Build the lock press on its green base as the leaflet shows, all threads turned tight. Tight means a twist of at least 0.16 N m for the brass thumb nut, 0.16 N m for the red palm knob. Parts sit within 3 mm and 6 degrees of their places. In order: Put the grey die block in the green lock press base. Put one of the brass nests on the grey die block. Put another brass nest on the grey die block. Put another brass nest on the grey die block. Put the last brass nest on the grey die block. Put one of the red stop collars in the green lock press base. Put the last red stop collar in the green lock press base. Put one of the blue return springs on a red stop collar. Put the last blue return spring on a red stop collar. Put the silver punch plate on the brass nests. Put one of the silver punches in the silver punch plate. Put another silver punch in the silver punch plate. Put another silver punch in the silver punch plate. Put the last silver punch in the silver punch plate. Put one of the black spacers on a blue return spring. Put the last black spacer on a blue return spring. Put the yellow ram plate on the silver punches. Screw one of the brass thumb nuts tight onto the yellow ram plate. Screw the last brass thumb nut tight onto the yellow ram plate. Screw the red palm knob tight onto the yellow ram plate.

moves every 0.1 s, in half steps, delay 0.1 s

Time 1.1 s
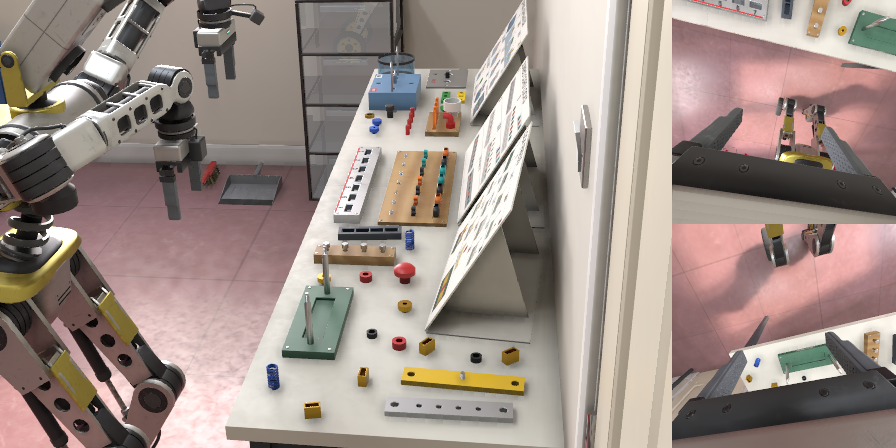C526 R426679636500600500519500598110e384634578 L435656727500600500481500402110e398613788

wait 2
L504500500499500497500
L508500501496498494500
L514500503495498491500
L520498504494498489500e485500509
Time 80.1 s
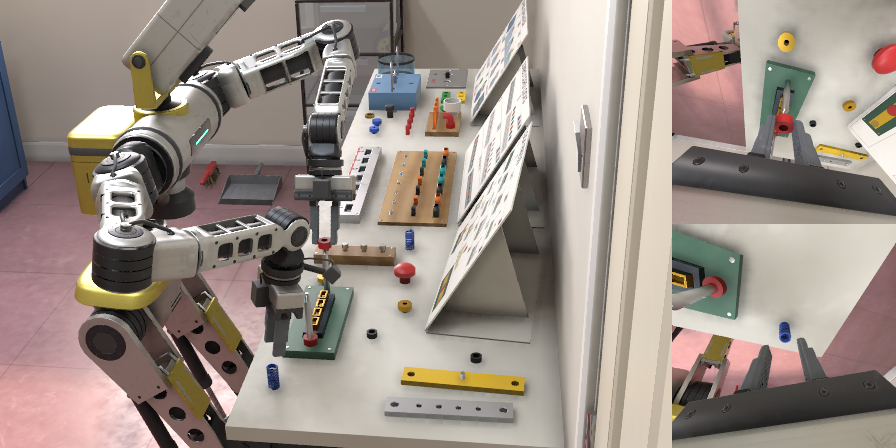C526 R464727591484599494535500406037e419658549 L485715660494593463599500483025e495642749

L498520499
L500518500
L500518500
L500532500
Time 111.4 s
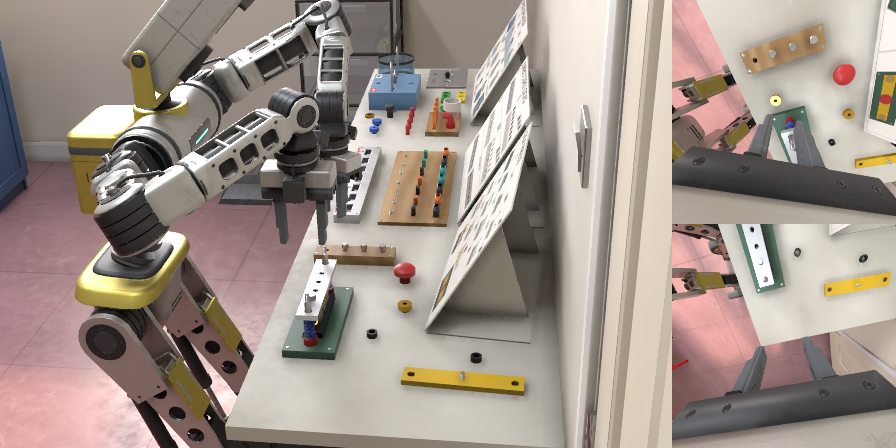C526 R479676590500600500599500484051e423644552 L490709682497600496577499436030e490632754

L515570575506500496500
L510568545505500498500
L504556521
L505538509
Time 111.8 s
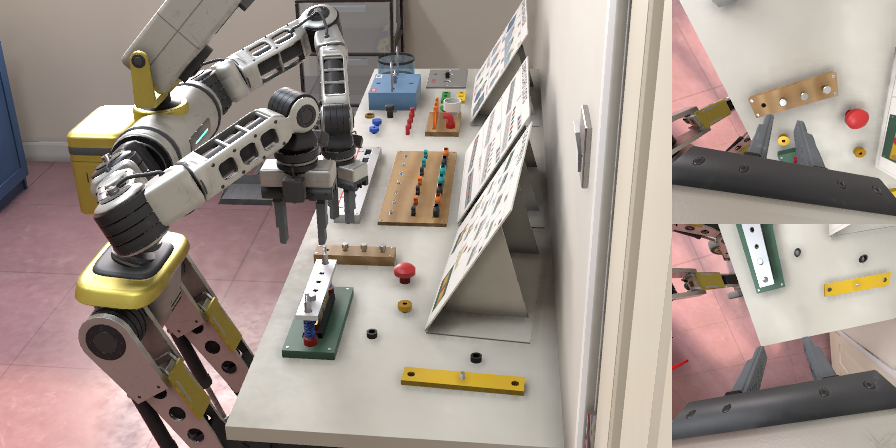C526 R480676590500600500599500484051e423644552 L493723699500600499577500436030e487639766

L503524508
L502510505501500498500
hold
hold
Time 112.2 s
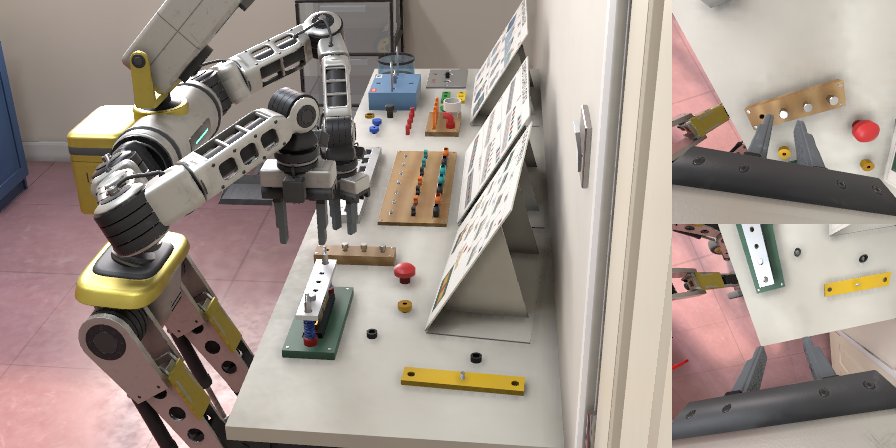C526 R480676590500600500599500484051e423644552 L494728701500600500577500436030e488642766

L500520500
L500538500
L500544500e510538496
L498538499e508538501
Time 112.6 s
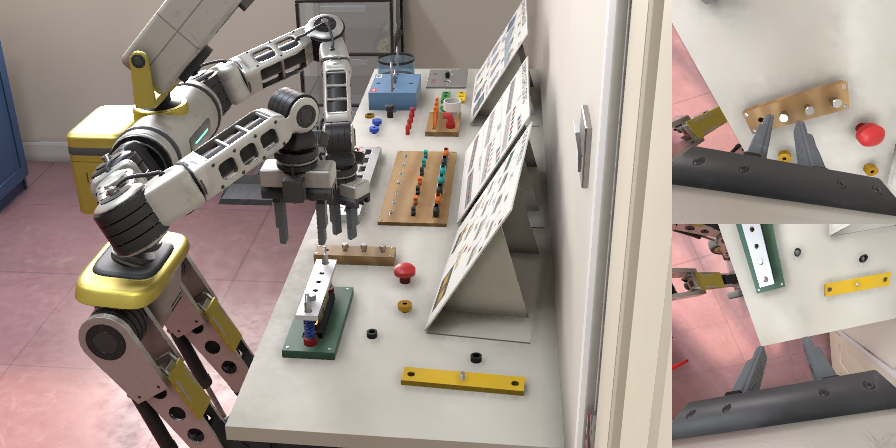C526 R479676590500600500599500484051e423644552 L494731701501600500577500436030e489644765

L499524502
L502510501500500500500
hold
hold
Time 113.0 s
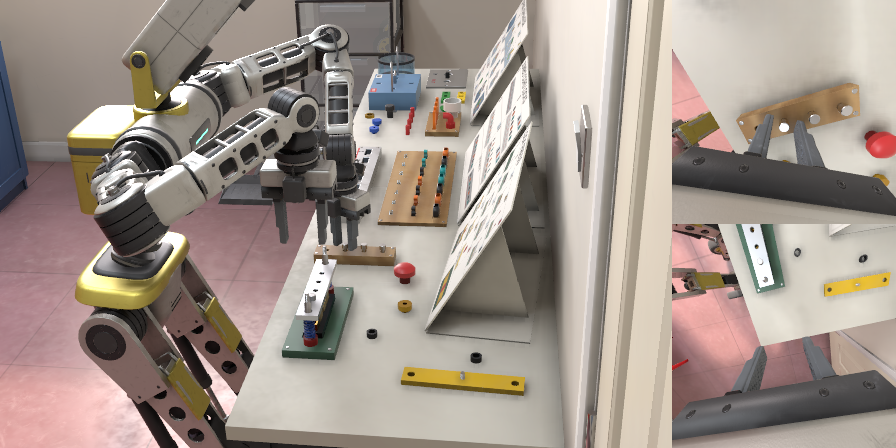C526 R479676590500600500599500484051e423644552 L494738701500600500577500436030e490649765

L498500499500500500470
hold
hold
hold
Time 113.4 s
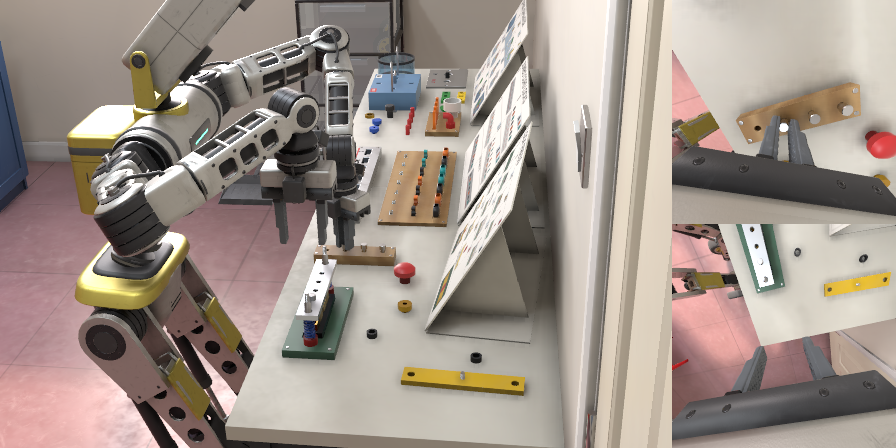C526 R479676590500600500599500484051e423644552 L494738701500600500577500436013e490649765

L500496500
L500484500
L500472500
L500470500
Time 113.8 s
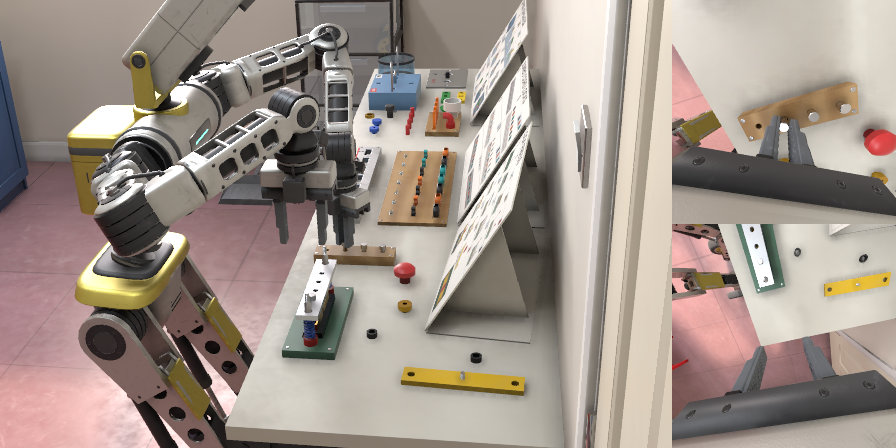C526 R480676590500600500599500484051e423644552 L494737701500600500577500436013e490649765

L500474500
L500486500
hold
hold
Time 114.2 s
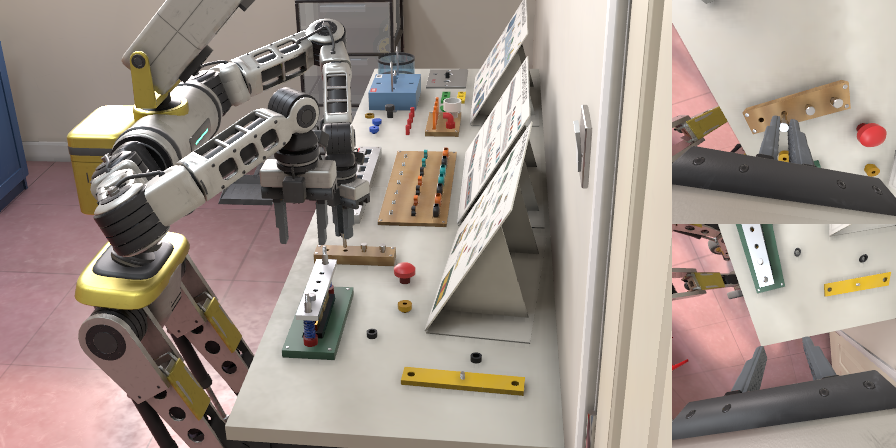C526 R479676590500600500599500484051e423644552 L494732701500600500577500436013e489646766

L500488500
L499474497
L498460488
L495448476
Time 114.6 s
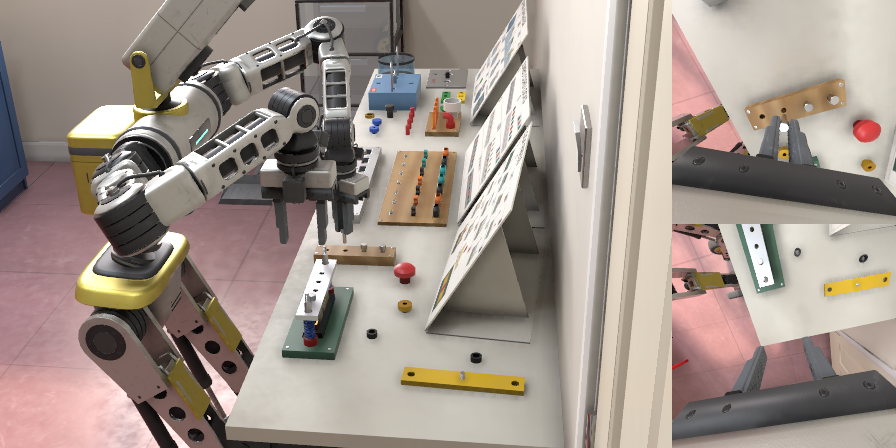C526 R480676590500600500599500484051e423644552 L494729701500600500577500436013e488645767

L489436446e509458456
L483430420
L478432400
L476440395
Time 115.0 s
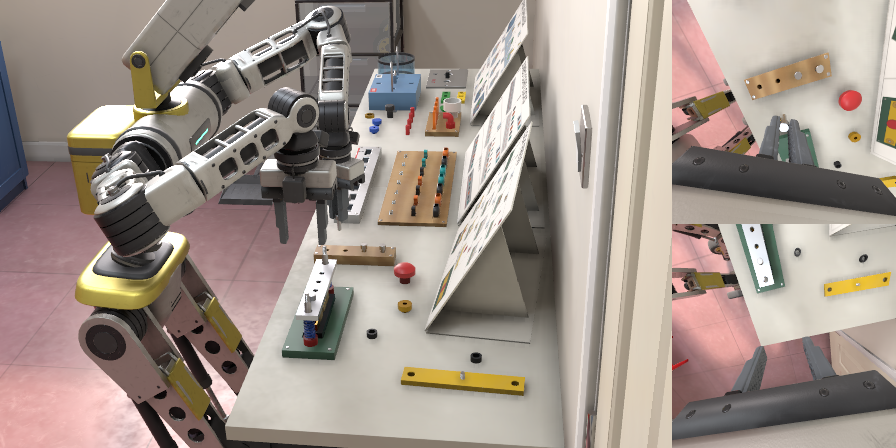C526 R479676590500600500599500484051e423644552 L491714687500600500577500436013e490637758

L475448391
L476456389e503474396
L476478393e499486396
L478504405e497502406
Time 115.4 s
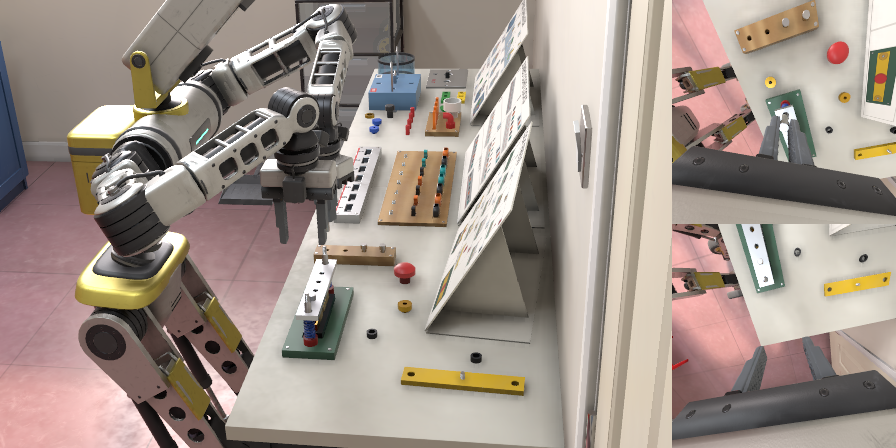C526 R480676590500600500599500484051e423644552 L486703663500600501577500436013e493631735

L484534433e502518432
L492552462e505524457
L498548484
L502534496
